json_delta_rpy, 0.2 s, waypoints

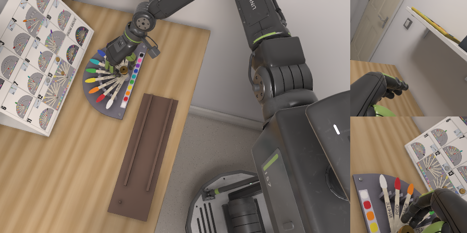R 385 -520 65, -1 0 -100, 97 24 -1, 31, tips 15 24 124, 24 70 125, 6 70 125, -10 40 66, -21 38 58. L 492 130 412, 70 -62 -35, -65 -76 3, 96, tips 15 12 123, 21 -106 124, 4 -106 125, -13 -107 122, -28 -104 102. Base. Camera 309 59 1035, -6 -37 -93, -98 18 -1

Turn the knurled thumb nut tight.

{"right": {"position": {"x": 0.2, "y": -0.7, "z": -0.5}, "rotation": {"roll": 0.0, "pitch": 0.1, "yaw": 10.0}, "thumb": {"thumb_x": -0.1, "thumb_y": -0.1, "thumb_z": 0.0}, "index": {"index_x": 0.1, "index_y": -0.7, "index_z": 0.0}, "middle": {"middle_x": 0.0, "middle_y": -0.8, "middle_z": -0.1}, "ring": {"ring_x": -0.1, "ring_y": 0.0, "ring_z": -0.2}, "little": {"little_x": 0.3, "little_y": 0.9, "little_z": 0.7}}, "left": {"position": {"x": -0.2, "y": -0.1, "z": -0.1}}, "base": {"forward": 0.0, "left": 0.1, "turn_left": 0.0}}
